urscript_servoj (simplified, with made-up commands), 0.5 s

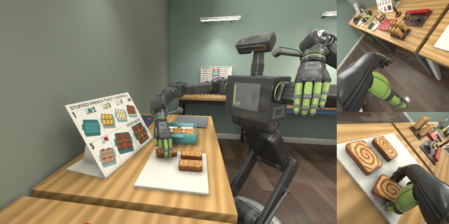R joints 88 22 -97 66 112 -50 -35, 584 -26 888, -1 0 -100, 33 94 0, 54, tips 15 12 124, 24 81 125, 6 81 125, -10 40 65, -21 39 59. L joints 108 82 -63 128 83 -109 63, 352 371 1139, 1 0 -100, -91 -42 -1, 96, tips 15 12 123, 21 -106 124, 4 -106 125, -13 -107 122, -28 -104 102. Torso joints 385. Base. Camera 954 623 1247, -49 -84 -23, -86 51 0
right: servoj([1.5288, 0.3794, -1.7007, 1.1484, 1.9602, -0.8658, -0.6158])
right: rq_move(112)
right: set_thumb([0.015, 0.012, 0.124])
right: set_index([0.024, 0.081, 0.125])
right: set_middle([0.006, 0.081, 0.125])
right: set_ring([-0.010, 0.040, 0.065])
right: set_little([-0.021, 0.039, 0.059])
left: servoj([1.8780, 1.4328, -1.0972, 2.2275, 1.4543, -1.9061, 1.0990])
left: rq_move(0)
left: set_thumb([0.015, 0.012, 0.123])
left: set_index([0.021, -0.106, 0.124])
left: set_middle([0.004, -0.106, 0.125])
left: set_ring([-0.013, -0.107, 0.122])
left: set_little([-0.028, -0.104, 0.102])
set_torso([0.385])
set_base([0.000, 0.000, 0.0000])

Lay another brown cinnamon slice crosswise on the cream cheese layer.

right: servoj([1.5340, 0.3811, -1.7080, 1.1606, 1.9496, -0.8601, -0.6031])
right: rq_move(135)
right: set_thumb([0.015, 0.018, 0.125])
right: set_index([0.024, 0.078, 0.125])
right: set_middle([0.006, 0.078, 0.125])
right: set_ring([-0.009, 0.041, 0.063])
right: set_little([-0.021, 0.039, 0.057])
set_base([0.000, 0.000, 0.0002])
